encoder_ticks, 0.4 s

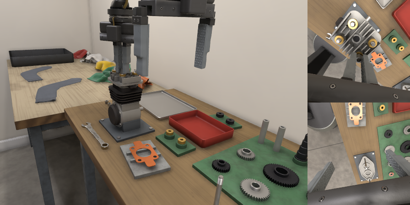R joints 132 41 -128 124 -66 21 -106, 442 -298 267, 0 0 -100, 100 6 0, 110. L joints 110 -5 -107 96 -69 18 45, 457 -33 201, 0 0 -100, 55 -83 0, 12. Torso joints 767. Base. Camera 235 -590 339, 47 80 -37, 87 -49 3
3554,2509,595,3462,1297,2290,846,110,3299,1990,833,3143,1261,2252,2565,12,767,0,0,2048

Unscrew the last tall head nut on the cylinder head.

3554,2509,595,3462,1297,2289,846,110,3300,1990,833,3145,1262,2249,3193,0,767,0,0,2048
